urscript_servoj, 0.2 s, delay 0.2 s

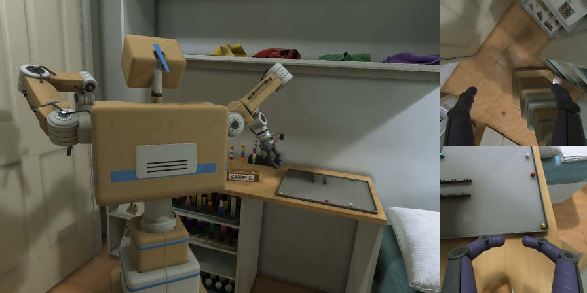R joints 0 131 -28 136 -73 8 -3, 88 -578 97, -40 -35 -85, -63 78 -2, 26, tips 0 -22 130, 0 21 131. L joints 122 25 -106 98 -84 25 -110, 409 217 136, 0 0 -100, 0 -100 0, 126, tips 0 75 146, 0 -74 147. Torso joints 388. Base. Camera -984 233 521, 88 -41 -25, -41 -91 5
servoj([0.0029, 2.2897, -0.4802, 2.3773, -1.2682, 0.1428, -0.0449]) # right
rq_move(202) # right
set_thumb([0.000, -0.022, 0.130]) # right
set_index([0.000, 0.021, 0.131]) # right
servoj([2.1252, 0.4446, -1.8423, 1.7029, -1.4641, 0.4321, -1.9208]) # left
rq_move(0) # left
set_thumb([0.000, 0.075, 0.146]) # left
set_index([0.000, -0.074, 0.147]) # left
set_torso([0.388])
set_base([0.000, 0.000, 0.0000])

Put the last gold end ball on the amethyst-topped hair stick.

servoj([0.1251, 2.2360, -0.8494, 2.3680, -1.1368, 0.2005, 0.2621]) # right
rq_move(206) # right
set_thumb([0.000, -0.021, 0.130]) # right
set_index([0.000, 0.019, 0.130]) # right
servoj([2.1256, 0.4440, -1.8427, 1.7012, -1.4645, 0.4326, -1.9222]) # left
set_base([0.000, 0.000, 0.0003])
